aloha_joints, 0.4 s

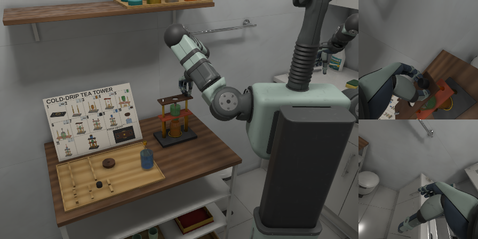R joints 163 52 57 126 75 -16 -20, 418 -237 428, 0 0 -100, 100 0 0, 81, tips 13 -10 103, 18 89 104, 3 90 105, -11 90 102. L joints 142 37 24 110 51 9 -1, 523 337 250, -2 2 -100, -87 -49 1, 29, tips 12 -18 105, 20 -60 105, 5 -60 105, -8 -34 55. Torso joints 758. Base. Camera -768 360 879, 85 1 -52, 1 -100 0
[2.475, 0.639, 0.418, 1.928, 0.887, 0.163, -0.022, 0.36, 0.012, -0.018, 0.105, 0.020, -0.060, 0.105, 0.005, -0.060, 0.105, -0.008, -0.034, 0.055, 2.850, 0.904, 1.002, 2.201, 1.309, -0.274, -0.348, 1.00, 0.013, -0.010, 0.103, 0.018, 0.089, 0.104, 0.003, 0.090, 0.105, -0.011, 0.090, 0.102, 0.758, 0.000, 0.000, 0.000]

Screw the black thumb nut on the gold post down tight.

[2.276, 0.249, 0.430, 1.587, 1.238, -0.290, 0.812, 0.36, 0.013, -0.018, 0.105, 0.020, -0.060, 0.105, 0.005, -0.060, 0.105, -0.008, -0.034, 0.055, 2.854, 0.906, 1.003, 2.202, 1.311, -0.277, -0.349, 1.00, 0.013, -0.010, 0.103, 0.018, 0.089, 0.104, 0.003, 0.090, 0.105, -0.011, 0.090, 0.102, 0.757, 0.000, 0.000, 0.000]
